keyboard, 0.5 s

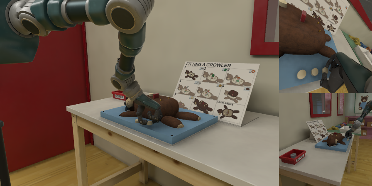R 36 300 817, 0 100 -1, 99 0 15, 8, tips 18 30 106, 18 62 108, 7 44 71, -10 41 62, -21 39 56. Base. Camera 308, 0 20 98, 100 2 0

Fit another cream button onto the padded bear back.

> d14 r83 w23 x8 middle 0 0 -4 ring 0 0 -4 little 0 1 -4
